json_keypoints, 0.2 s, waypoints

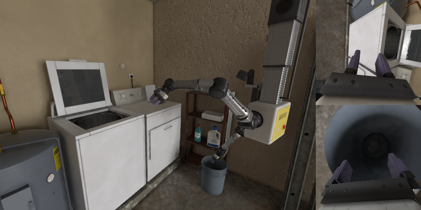R 489 -149 389, 36 9 -93, -2 -99 -10, 94. L 484 734 1238, 38 60 -70, 81 15 57, 42. Base. Camera -393 1304 1465, 80 -55 -24, -57 -82 0
{"right": {"points": [445.4, -159.7, 500.6, 489.9, -92.9, 394.9, 487.4, -206.0, 383.4]}, "left": {"points": [438.2, 661.4, 1321.6, 509.2, 738.2, 1255.2, 459.6, 728.9, 1219.9]}, "base": [0.0, 0.0, 0.000]}

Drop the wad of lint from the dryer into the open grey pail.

{"right": {"points": [443.0, -160.5, 514.9, 487.5, -93.6, 409.2, 485.0, -206.7, 397.7]}, "left": {"points": [438.4, 661.3, 1321.7, 509.4, 738.2, 1255.4, 459.8, 728.9, 1220.1]}, "base": [0.2, 0.1, 0.000]}
